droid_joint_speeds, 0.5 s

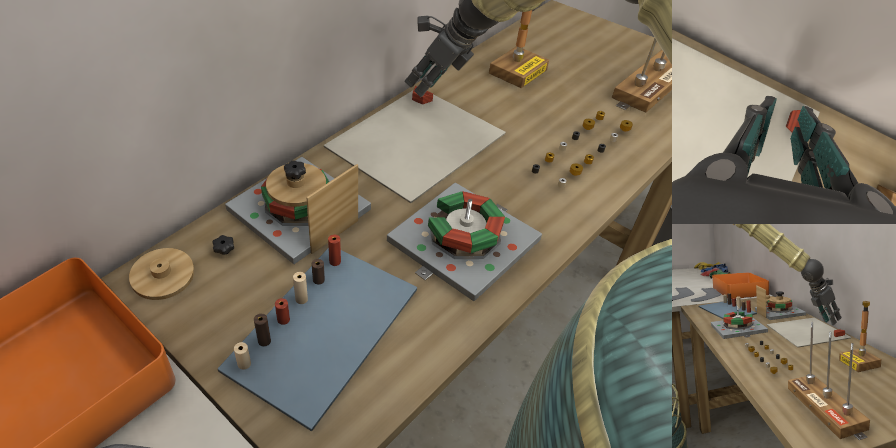R joints 118 -9 -1 65 40 -34 115, 1027 -36 83, 35 34 -87, 69 -72 0, 32. Torso joints 589. Camera -131 350 865, 69 -11 -71, -18 -98 -2

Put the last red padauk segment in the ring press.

[-0.14, -0.04, -0.10, -0.23, 0.00, -0.05, 0.18, 0.71, 0.000]
